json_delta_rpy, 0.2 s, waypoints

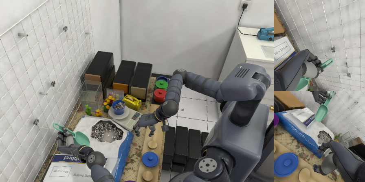R 418 60 118, 1 1 -100, 92 40 2, 44, tips 15 17 124, 24 76 125, 6 77 125, -9 40 66, -21 39 60. L 687 322 253, 78 -61 15, -60 -64 49, 0, tips 19 -40 124, 20 -53 125, 4 -51 126, -12 -50 120, -27 -51 109. Base. Camera 125 691 1044, 36 -65 -67, -86 -50 3

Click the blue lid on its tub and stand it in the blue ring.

{"right": {"position": {"x": -61.6, "y": 47.6, "z": -29.2}, "rotation": {"roll": 1.7, "pitch": -1.4, "yaw": -1.9}, "thumb": {"thumb_x": -0.2, "thumb_y": -0.6, "thumb_z": 0.0}, "index": {"index_x": 0.0, "index_y": -0.7, "index_z": 0.0}, "middle": {"middle_x": 0.0, "middle_y": 0.3, "middle_z": 0.0}, "ring": {"ring_x": -0.3, "ring_y": -0.2, "ring_z": -1.0}, "little": {"little_x": -0.3, "little_y": 0.1, "little_z": -0.5}}, "left": {"position": {"x": 0.6, "y": 0.1, "z": -0.6}, "rotation": {"roll": -0.7, "pitch": 0.5, "yaw": 0.0}, "thumb": {"thumb_x": -3.7, "thumb_y": -28.0, "thumb_z": -14.0}, "index": {"index_x": 0.0, "index_y": 20.0, "index_z": -9.9}, "middle": {"middle_x": 0.3, "middle_y": 7.7, "middle_z": -3.9}, "ring": {"ring_x": 0.5, "ring_y": 2.8, "ring_z": -1.4}, "little": {"little_x": 0.1, "little_y": 0.6, "little_z": -0.3}}}
